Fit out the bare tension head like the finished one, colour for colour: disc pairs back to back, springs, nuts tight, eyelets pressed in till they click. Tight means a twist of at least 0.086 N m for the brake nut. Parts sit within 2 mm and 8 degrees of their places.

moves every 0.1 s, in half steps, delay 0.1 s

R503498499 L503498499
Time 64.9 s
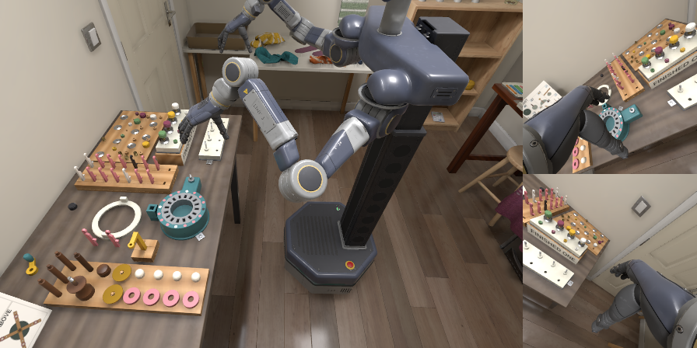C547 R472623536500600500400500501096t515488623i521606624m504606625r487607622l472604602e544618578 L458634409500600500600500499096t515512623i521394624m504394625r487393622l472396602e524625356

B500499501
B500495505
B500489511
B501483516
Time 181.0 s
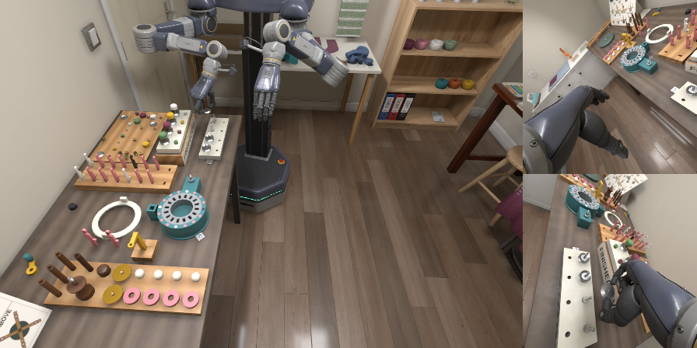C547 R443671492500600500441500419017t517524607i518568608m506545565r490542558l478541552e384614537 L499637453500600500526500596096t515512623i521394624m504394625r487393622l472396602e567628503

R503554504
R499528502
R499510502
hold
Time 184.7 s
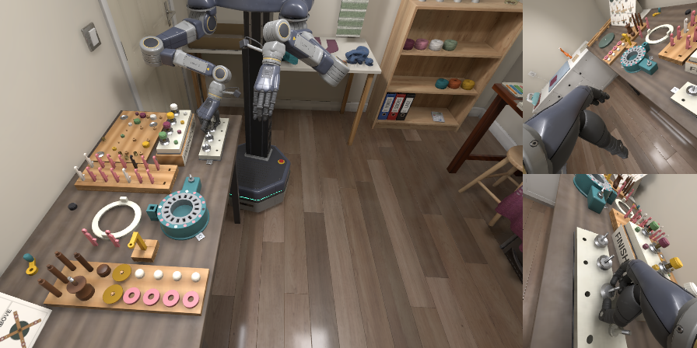C547 R444692492499600500442500419017t517524607i517568608m506545565r490542558l478541552e387625536 L499637453500600500526500596096t515512623i521394624m504394625r487393622l472396602e567628504

Rt500498500i500502500
Rt500496500i500504500
Rt499493500i499508500m500499502r500500502l500500502
Ri499508499m500499505r500499504l500500503
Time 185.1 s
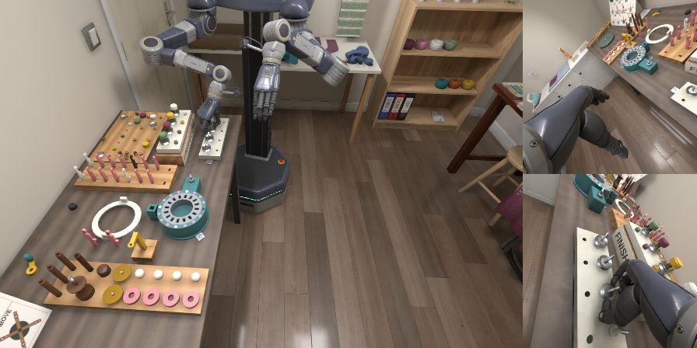C547 R444692492499600500442500419021t517522607i517570608m506545565r490542558l478541552e387625536 L499637453500600500526500596096t515512623i521394624m504394625r487393622l472396602e567628504

Ri499505499m500499507l500499503
Rm500500506r500500504l500500503
Rm500500504r500501503
Rr500500502l501500502
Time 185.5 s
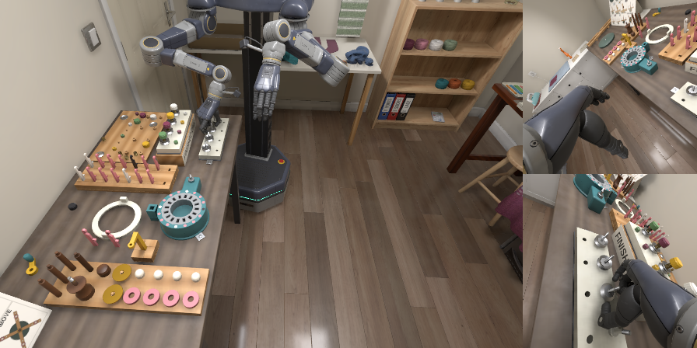C547 R444692492499600500442500419029t516516607i516578607m506543572r490541562l478540556e387625536 L499637453500600500526500596096t515512623i521394624m504394625r487393622l472396602e567628504

Rm500500501r500500502
R499496502m500500501
R499484502r500499501l500499501
R499468502r500499501
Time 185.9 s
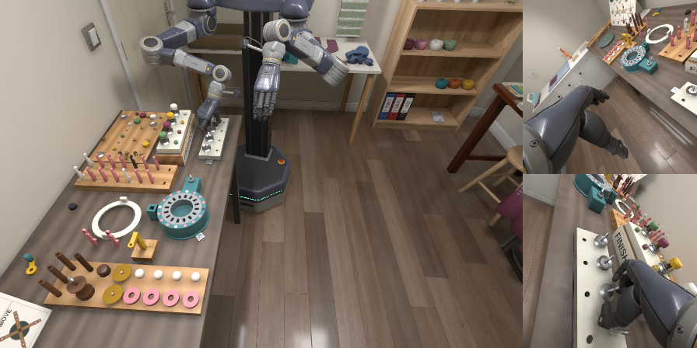C547 R444692492499600500442500419029t516516607i516578607m506543574r490541565l479540558e387625536 L499637453500600500526500596096t515512623i521394624m504394625r487393622l472396602e567628504

R500444504
R500420504l501500501e493460501
R494404503500510500500e496450498
R484398505500522500500e501446498 Le498500499
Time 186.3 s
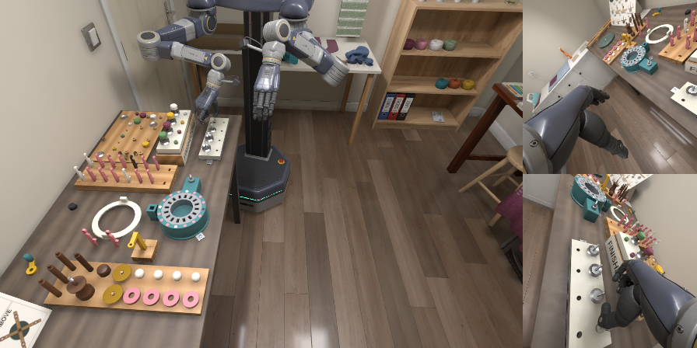C547 R444678493499600500441500419029t516516607i516578607m506543574r490540566l479539559e385620536 L499637453500600500526500596096t515512623i521394624m504394625r487393622l472396602e567627504

R458414511500528500500e482428515
R427436517500530500500e465412538
R404466520500532500500e453442552
R393490524500532500500e444480560
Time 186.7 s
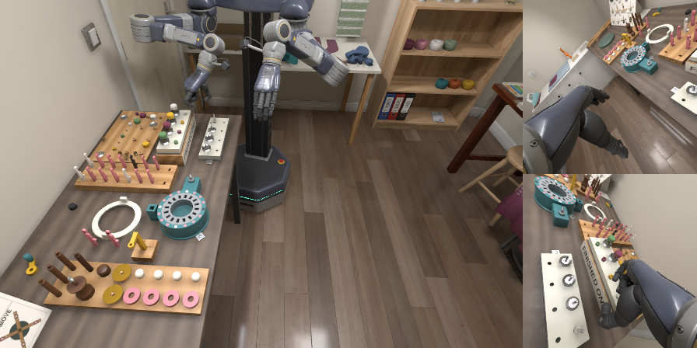C547 R432661495500600499425499434029t516516607i516578607m506543574r490540566l479539559e382604540 L499637453500600500526500596096t515512623i521394624m504394625r487393622l472396602e567628504

R391504524500530500500e444498565
R392506523500530500500e451502564
R393506521500530500500e454504566
R393504521500530500500e462502566
